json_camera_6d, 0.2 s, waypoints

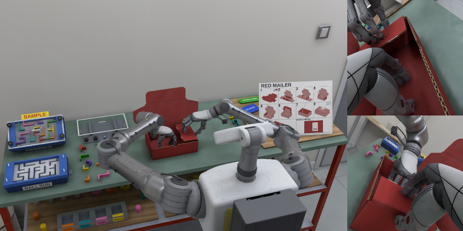R 95 89 1951, -38 78 50, -92 -27 -29, 46, tips 14 24 133, 24 85 135, 6 87 135, -11 88 132. L -37 169 1957, -1 82 57, -89 25 -37, 37, tips 14 -25 133, 24 -77 135, 6 -80 135, -11 -82 131. Base. Camera 1274, 1 -82 -57
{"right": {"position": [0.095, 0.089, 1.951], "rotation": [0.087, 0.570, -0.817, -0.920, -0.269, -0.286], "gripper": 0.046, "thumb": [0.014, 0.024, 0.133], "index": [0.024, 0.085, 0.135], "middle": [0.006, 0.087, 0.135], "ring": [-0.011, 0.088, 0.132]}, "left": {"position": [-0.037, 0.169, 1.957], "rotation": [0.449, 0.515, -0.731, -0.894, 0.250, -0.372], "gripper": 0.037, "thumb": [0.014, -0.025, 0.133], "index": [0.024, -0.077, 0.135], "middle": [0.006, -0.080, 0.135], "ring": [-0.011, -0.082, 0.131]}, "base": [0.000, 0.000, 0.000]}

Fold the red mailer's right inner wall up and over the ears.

{"right": {"position": [0.092, 0.095, 1.957], "rotation": [0.114, 0.572, -0.813, -0.927, -0.234, -0.294], "gripper": 0.024, "thumb": [0.014, 0.035, 0.131], "index": [0.024, 0.077, 0.134], "middle": [0.006, 0.081, 0.135], "ring": [-0.011, 0.082, 0.132]}, "left": {"position": [-0.038, 0.175, 1.960], "rotation": [0.449, 0.511, -0.733, -0.893, 0.247, -0.375], "gripper": 0.044, "thumb": [0.013, -0.021, 0.134], "index": [0.025, -0.080, 0.135], "middle": [0.006, -0.081, 0.136], "ring": [-0.011, -0.081, 0.131]}, "base": [0.000, 0.000, 0.000]}
